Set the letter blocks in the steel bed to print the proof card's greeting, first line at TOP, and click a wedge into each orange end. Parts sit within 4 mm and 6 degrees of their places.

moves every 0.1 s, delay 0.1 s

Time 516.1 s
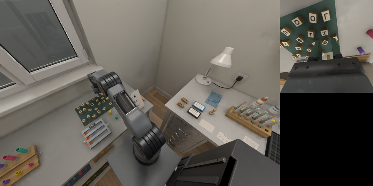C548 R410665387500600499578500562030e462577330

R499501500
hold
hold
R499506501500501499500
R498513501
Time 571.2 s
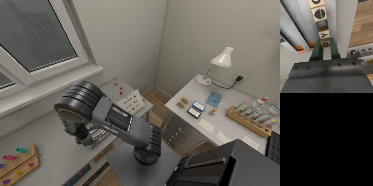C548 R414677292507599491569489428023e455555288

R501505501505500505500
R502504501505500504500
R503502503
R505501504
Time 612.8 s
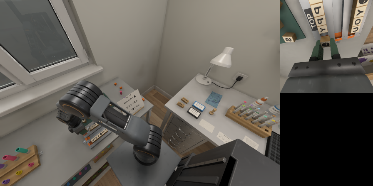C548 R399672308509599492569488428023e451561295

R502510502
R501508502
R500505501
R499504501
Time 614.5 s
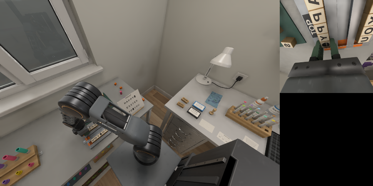C548 R400679309499600500569500427023e451562295

hold
hold
hold
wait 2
R500493500
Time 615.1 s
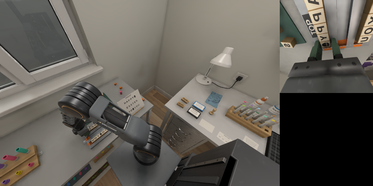C548 R400679309499600500569500427030e450562295

R500486500
R501483500
R500485501
R501490508500498500500
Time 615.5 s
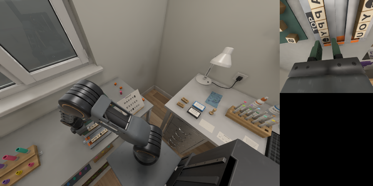C548 R400673309499600500569501427030e453559294

R502494517500496500500
R502497529500494500500
R503499540500492499500
R504501550500490499500
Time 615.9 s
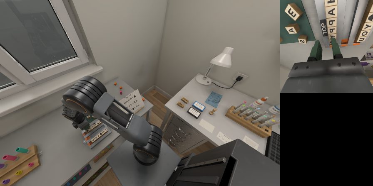C548 R400671318499600500574500433030e455558297

R504502557500488500500
R504504559500488500500
R504506558501488500500
R504507550501490500500
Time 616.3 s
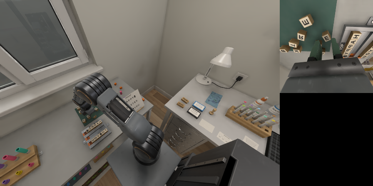C548 R402672343500600499585500447030e455564309

R504507540501492500500
R502506527501494500500
R501504516500496500500
R500501507
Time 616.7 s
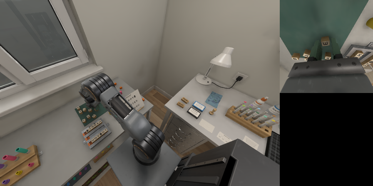C548 R403675359500600500590500457030e455571318

R500500502
hold
hold
R500504500
R499509500501500500500
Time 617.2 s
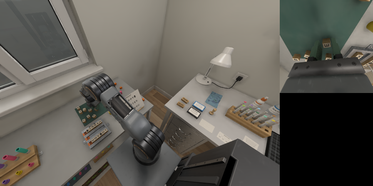C548 R403676360500600500591500458030e455572320

R499511500
R500509500500500500489
R500507500
hold
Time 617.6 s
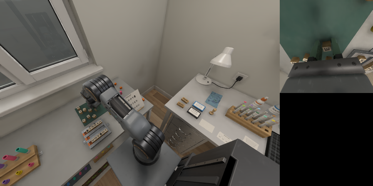C548 R403680360500600500591500458030e454574320

R500501500
hold
hold
hold
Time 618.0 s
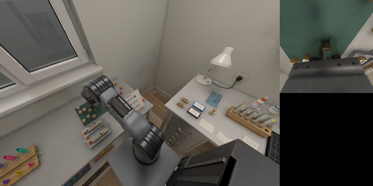C548 R403681360500600500591500458023e454575321

hold
R500493500
R500485500
R500479500
R501478499
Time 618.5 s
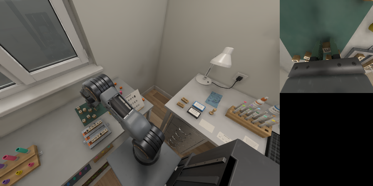C548 R403676360500600500591500458023e455573320

R502481497500495500500
R503486494500487500500
R506492488499478499500
R508495483498469499500
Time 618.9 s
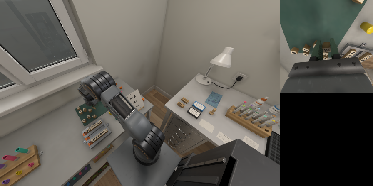C548 R404669358500600500596500471023e458567317

R510498479498462499500
R511500476498457499500
R512500476497455500500
R512499476497455500500
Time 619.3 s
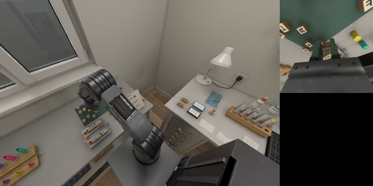C548 R409668348502600498595499530023e460562313

R512500476497455500500
R512500476497455500500
R512500476496455501500
R512500476496455501500
